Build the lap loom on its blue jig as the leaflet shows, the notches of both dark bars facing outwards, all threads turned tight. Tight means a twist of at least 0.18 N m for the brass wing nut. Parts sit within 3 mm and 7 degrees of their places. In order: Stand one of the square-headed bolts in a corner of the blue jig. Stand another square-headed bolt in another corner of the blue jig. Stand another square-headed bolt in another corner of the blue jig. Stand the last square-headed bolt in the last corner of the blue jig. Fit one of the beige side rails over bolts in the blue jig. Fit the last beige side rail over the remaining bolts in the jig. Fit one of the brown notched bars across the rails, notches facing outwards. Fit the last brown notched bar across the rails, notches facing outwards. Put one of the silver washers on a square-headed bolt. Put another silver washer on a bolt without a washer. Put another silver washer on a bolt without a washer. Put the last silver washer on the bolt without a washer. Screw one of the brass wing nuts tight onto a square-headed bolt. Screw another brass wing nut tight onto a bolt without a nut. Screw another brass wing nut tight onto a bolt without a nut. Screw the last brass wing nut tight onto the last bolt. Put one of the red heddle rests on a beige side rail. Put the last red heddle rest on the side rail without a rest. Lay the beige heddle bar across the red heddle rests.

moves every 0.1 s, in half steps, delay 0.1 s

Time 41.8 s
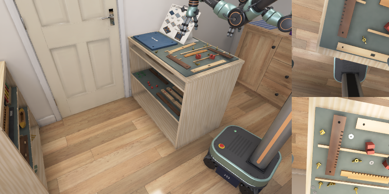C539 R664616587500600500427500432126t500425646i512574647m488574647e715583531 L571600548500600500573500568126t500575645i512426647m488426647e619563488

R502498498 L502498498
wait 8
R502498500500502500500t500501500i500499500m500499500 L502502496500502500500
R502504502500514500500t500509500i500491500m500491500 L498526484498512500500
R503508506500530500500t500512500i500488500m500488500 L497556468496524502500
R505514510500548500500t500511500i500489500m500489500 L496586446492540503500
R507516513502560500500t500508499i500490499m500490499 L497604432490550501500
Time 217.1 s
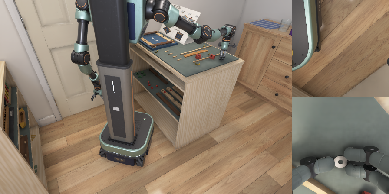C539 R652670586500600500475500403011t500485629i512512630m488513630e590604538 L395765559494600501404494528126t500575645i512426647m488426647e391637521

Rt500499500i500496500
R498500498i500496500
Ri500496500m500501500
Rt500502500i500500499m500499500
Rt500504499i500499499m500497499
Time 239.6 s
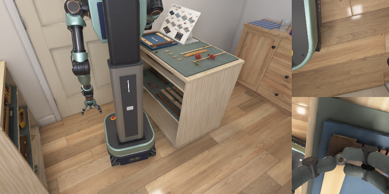C539 R478658696500600500568500573007t500487630i512511631m488511631e498612620 L386765523494600498403494475126t500575645i512426647m488426647e403637488

R504504496
R504502496
R504502496
R504502496
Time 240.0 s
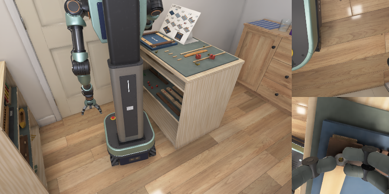C539 R478659696500600500568500573007t500487630i512511631m488511631e498613620 L386765523494600498403494475126t500575645i512426647m488426647e403637488

R502504496
R500506498
R500508498
R500508500
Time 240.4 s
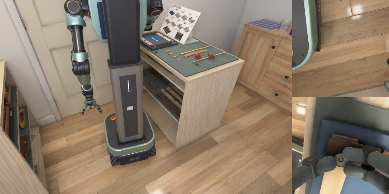C539 R478660696500600500568500573007t500487630i512511631m488511631e498613619 L386765523494600498403494475126t500575645i512426647m488426647e403637488

R500508500
R500506498
R500504498
hold
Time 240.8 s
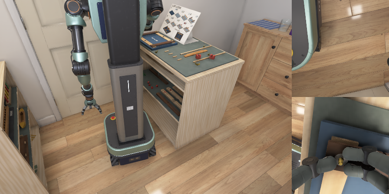C539 R478662696500600500568500573007t500487630i512511631m488511631e498613619 L386765523494600498403494475126t500575645i512426647m488426647e403637488

R500498498
hold
hold
hold
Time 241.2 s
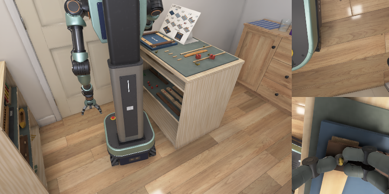C539 R478662696500600500568500573007t500487630i512511631m488511631e498613619 L386765523494600498403494475126t500575645i512426647m488426647e403637488

R502498498
hold
Rt500502499i500498499m500498499
Rt500501500i500499500m500499500
Rt500499500i500501500m500501500
Rt500497500i500503500m500503500
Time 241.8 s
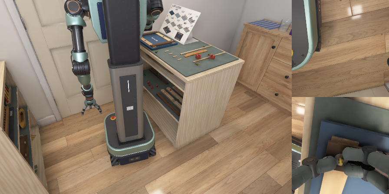C539 R478662696500600500568500573007t500487630i512511631m488511631e498613619 L386765523494600498403494475126t500575645i512426647m488426647e403637488

Rt500495500i500505500m500505500
hold
hold
hold
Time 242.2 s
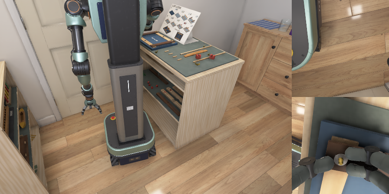C539 R478662696500600500568500573015t500483630i512514631m488515631e498613619 L386765523494600498403494475126t500575645i512426647m488426647e403637488

R500496498
R500488498
R500476498t500501500i500501500
R500464498
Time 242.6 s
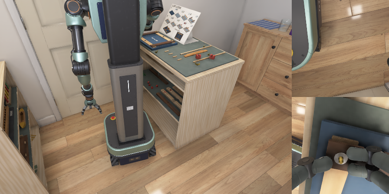C539 R478661696500600500568500573017t500482630i512516631m488516631e498613619 L386765523494600498403494475126t500575645i512426647m488426647e403637488

R502462498
R502468498
R502478498
R500488498
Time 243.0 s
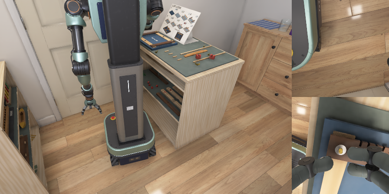C539 R478654696500600501568499573017t500483630i512516631m488516631e498612620 L386765523494600498403494475126t500575645i512426647m488426647e403637488

hold
hold
R524498499500504500500t500498500i500502500m500502500
R551498503500508500500t500495500i500505500m500505500
R579500506500512500500
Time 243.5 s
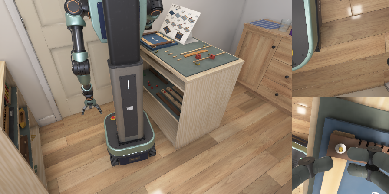C539 R479653696500600500569500572017t500482630i512517631m488516631e499612621 L386765523494600498403494475126t500575645i512426647m488426647e403637488

R591500506500514502500
R601500507500514502500
R601500507500516500500
R599500507500516500500
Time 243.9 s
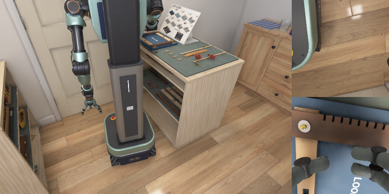C539 R497654698499600500575500566026t500478630i512521631m488521631e511613621 L386765523494600498403494475126t500575645i512426647m488426647e403637488

R599500507500516500500
R595498508500514500500
R589498507500514500500
R575498506500512500500
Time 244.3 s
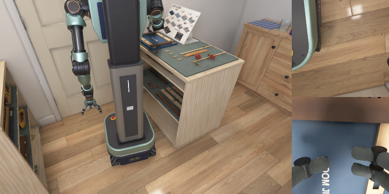C539 R518654699499600500582501557026t500478630i512521631m488521631e523612622 L386765523494600498403494475126t500575645i512426647m488426647e403637488

R561498504500510500500
R534498500
hold
R500498498
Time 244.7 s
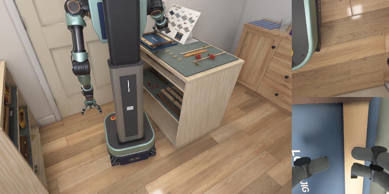C539 R530654700499600500586501551026t500478630i512521631m488521631e530609622 L386765523494600498403494475126t500575645i512426647m488426647e403637488

hold
hold
B497499501
B491497503
B483495505
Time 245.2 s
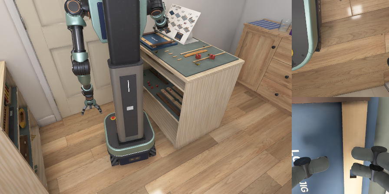C539 R530654700499600500586501551026t500478630i512521631m488521631e530609622 L386765523494600498403494475126t500575645i512426647m488426647e403637487

B476494508
B470492510
B464490512
B458487514
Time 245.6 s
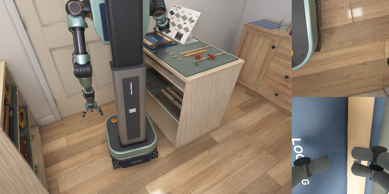C539 R531654694499600500585501553026t500478630i512521631m488521631e533609615 L391765513494600498404494473126t500575645i512426647m488426647e409637478

B452486516
B447484517
B442483519
B439482520
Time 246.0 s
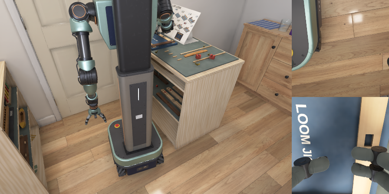C539 R535655680499600500582501557026t500478630i512521631m488521631e540609602 L402765494494600497405494469126t500575645i512426647m488426647e421637460

B435481522
B432480523
B430479523
B427478524
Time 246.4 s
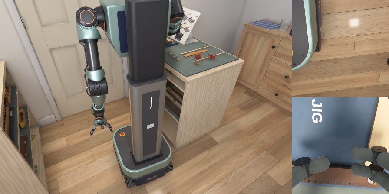C539 R540654661499600500579501562026t500478630i512521631m488521631e550609584 L419765467495600497407494463126t500575645i512426647m488426647e440637434

B427478524
B427478525
B426478525
B428479524
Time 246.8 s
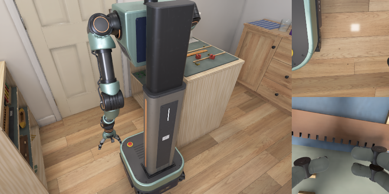C539 R547655640499600500574501567026t500478630i512521631m488521631e563609563 L441765438495600497410494457126t500575645i512426647m488426647e464637407

B429479523
B430479523
B435480522
B436481521
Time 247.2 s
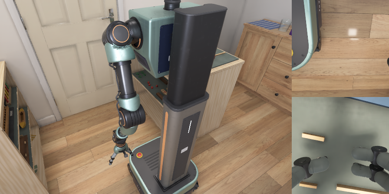C539 R556654620499600500569501572026t500478630i512521631m488521631e576609545 L463765412495600497413494451126t500575645i512426647m488426647e489637382

B442483519
B446485518
B452486516
B456487515
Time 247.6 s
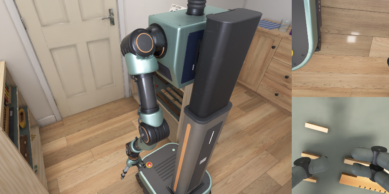C539 R565654604499600500565501576026t500478630i512521631m488521631e589609530 L484765391495600496416494446126t500575645i512426647m488426647e510637363

B462489513
B468491511
B475493508
B482495505
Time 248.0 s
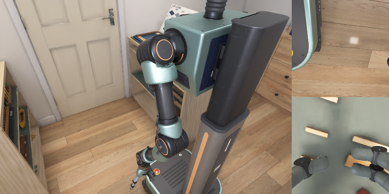C539 R571654594499600500562501578026t500478630i512521631m488521631e598609521 L498765377495600496418494443126t500575645i512426647m488426647e526637350

B489497503
hold
B499495502
B500488502
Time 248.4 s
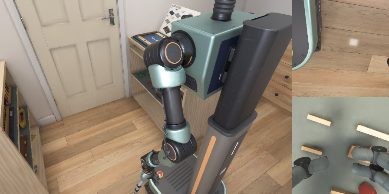C539 R573654591499600500561501579026t500478630i512521631m488521631e601609518 L503765373495600496419494442126t500575645i512426647m488426647e531637347

B498477504
R506500499500500500500 B497468505
R508500501 B496459507
B495453508
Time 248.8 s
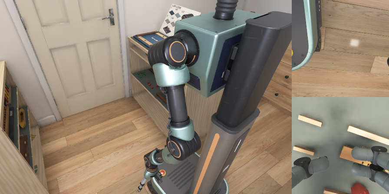C539 R577654595500600500561500580026t500478630i512521631m488521631e606609522 L509765377496600496419494441126t500575645i512426647m488426647e538637351

B494446510
B494440511
B494434512
B494430512
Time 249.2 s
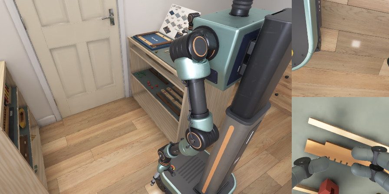C539 R590654606500600500559500581026t500478630i512521631m488521631e621609535 L528765386496600496421494439126t500575645i512426647m488426647e557637361

B494429512
B494427513
B494426513
B493426513
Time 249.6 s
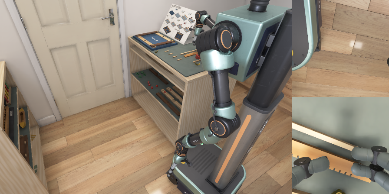C539 R608655623500600499556501583026t500478630i512521631m488521631e641609552 L553765401496600496423494436126t500575645i512426647m488426647e583637376

B493429513
B494431512
B494435512
B495441510
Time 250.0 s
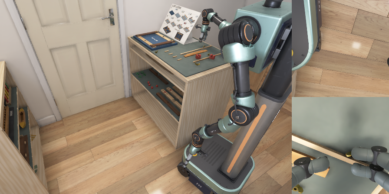C539 R625654641500600500552501585026t500478630i512521631m488521631e661609571 L579765416496600495426494434126t500575645i512426647m488426647e610637393

B495445510
B496453508
B496460507
B497469505
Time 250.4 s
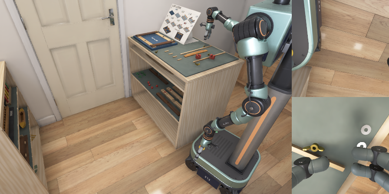C539 R638655655500600499550501587026t500478630i512521631m488521631e675609586 L598765429496600495427494431126t500575645i512426647m488426647e629637406

B498477504
B498487503
hold
hold
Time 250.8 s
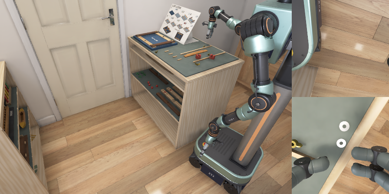C539 R643655661500600499549501587026t500478630i512521631m488521631e682609592 L606765435496600495428494431126t500575645i512426647m488426647e638637413

hold
hold
hold
hold
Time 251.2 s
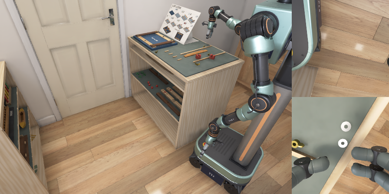C539 R643654660500600500549500587026t500478630i512521631m488521631e682609592 L606765434496600495428494431126t500575645i512426647m488426647e638637412

hold
hold
R500518498
R502542500
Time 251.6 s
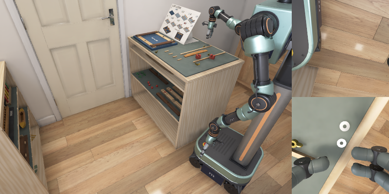C539 R643654660500600500549501587026t500478630i512521631m488521631e682609592 L606765435496600495428494431126t500575645i512426647m488426647e638637412

R502558498
R502556498502500500500
R500548498
R500536498
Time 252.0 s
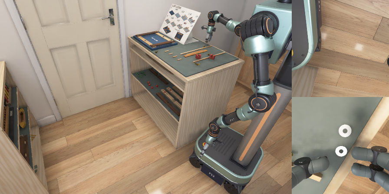C539 R643665660500600500549500587026t500478630i512521631m488521631e681610591 L606765435496600495428494431126t500575645i512426647m488426647e638637412

R500518498
hold
R502500498
hold
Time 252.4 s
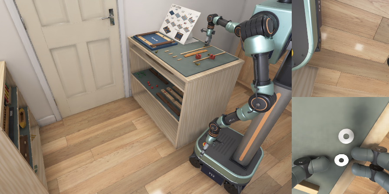C539 R643670660500600500549500587026t500478629i512521631m488521631e681611590 L606765434496600495428494431126t500575645i512426647m488426647e638637412

Rt500506500i500496500m500495500
Rt500507500i500495500
Rm500495500
Ri500495500m500494500
Rt500502500i500495500m500499499
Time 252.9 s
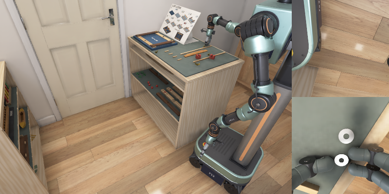C539 R643670660500600500549500587016t500484629i512517631m488517631e681611590 L606765435496600495428494431126t500575645i512426647m488426647e638637412

Rt500502500i500495500m500500499
Rt500503500i500495500
Rt500503500i500495500
Rt500504500i500495500
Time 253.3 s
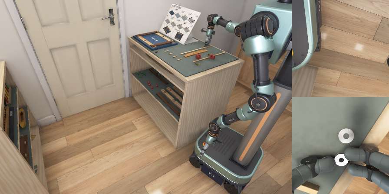C539 R643670660500600500549500587012t500486629i512512631m488517631e681611590 L606765435496600495428494431126t500575645i512426647m488426647e638637412

Ri500495500
Rt500504500i500495500
Ri500495500
Rt500503500
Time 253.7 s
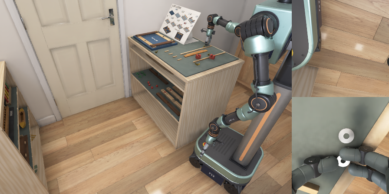C539 R643670660500600500549500587005t500489629i512507630m488517631e681611590 L606765434496600495428494431126t500575645i512426647m488426647e638637412

Rt500503500i500498500
Rt500504500
Rt500501500
Rt500500499i500499499m500497499
Rt500501498i500497498m500496498
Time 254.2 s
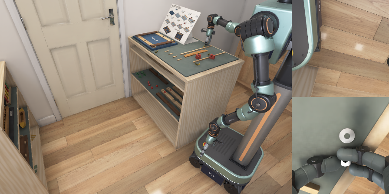C539 R643670660500600500549500587002t500492630i512504630m488518631e681611590 L606765434496600495428494431126t500575645i512426647m488426647e638637412

Ri500498499
Rm500497499
Rt500500501m500498500
Rt500501500
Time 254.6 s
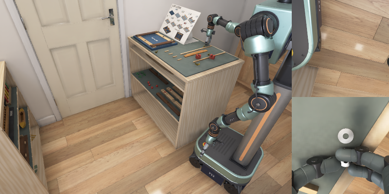C539 R643670661500600500549500587000t500492628i512503629m488516630e681611590 L606765435496600495428494431126t500575645i512426647m488426647e638637412

hold
R500496498m500498499
R500492498
R500484498500502500500
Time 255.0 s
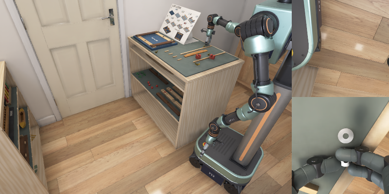C539 R643670661500600500549500587000t500492629i512503630m488516631e681611590 L606765435496600495428494431126t500575645i512426647m488426647e638637412

R500478498
R502476498
R502478498
R502478500
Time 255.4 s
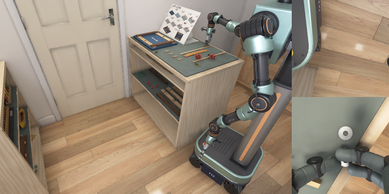C539 R643666660500600500550500587000t500492629i512503630m488516630e681611590 L606765435496600495428494431126t500575645i512426647m488426647e638637412

hold
R500492498
hold
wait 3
R500470498
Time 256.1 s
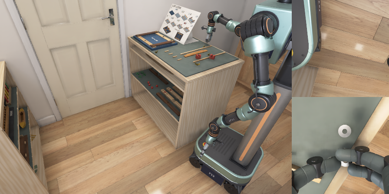C539 R643664661500600500550500587000t500492629i512503630m488516630e681611591 L606765435496600495428494431126t500575645i512426647m488426647e638637412

R496442496500496500500
R470430483500480500500
R440442468500462500500
R417466457500448500500
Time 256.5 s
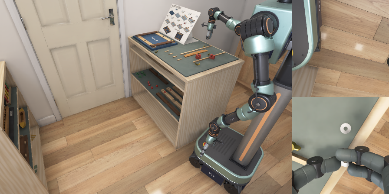C539 R641655660500600500545500589000t500492629i512503630m488516630e680609591 L606765435496600495428494431126t500575645i512426647m488426647e638637412

R413484455500444500500
R423498458498450498500
R440502466500460500500
R468500481500478500500
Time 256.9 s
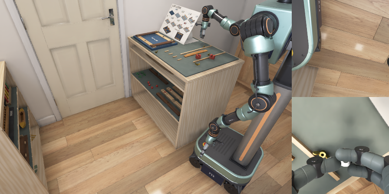C539 R624651651500600500510500600000t500492629i512503630m488516630e669608588 L606765435496600495428494431126t500575645i512426647m488426647e638637412

R489500493
hold
R500498498500500502500
R500498498
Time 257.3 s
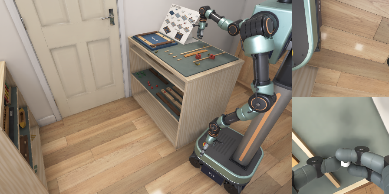C539 R620652649501600500500500600000t500492629i512503630m488516630e666608586 L606765435496600495428494431126t500575645i512426647m488426647e638637412

hold
R502502498
R502516498
R502534498
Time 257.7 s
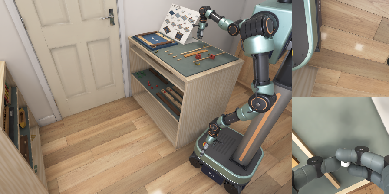C539 R620652649500600500500500600000t500492629i512503630m488516630e666608586 L606765434496600495428494431126t500575645i512426647m488426647e638637412

R502548498
R502550498
R502544498
R502532498
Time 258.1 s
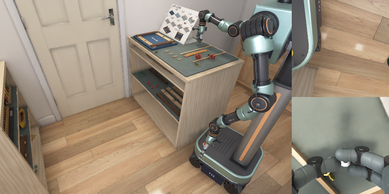C539 R620661649500600499500501600000t500492629i512503630m488516630e666610585 L606765435496600495428494431126t500575645i512426647m488426647e638637412

R502518498
hold
hold
hold
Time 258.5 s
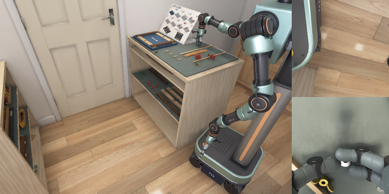C539 R620666649500600500500500600000t500492629i512503630m488516630e666610585 L606765434496600495428494431126t500575645i512426647m488426647e638637412

R502500498
R502502498
R502506498
R502506498
R502506498
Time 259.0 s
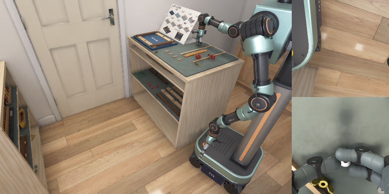C539 R620667649500600500500500600000t500492629i512503630m488516630e666611585 L606765435496600495428494431126t500575645i512426647m488426647e638637412

R500506500
R500506500
hold
R502498498
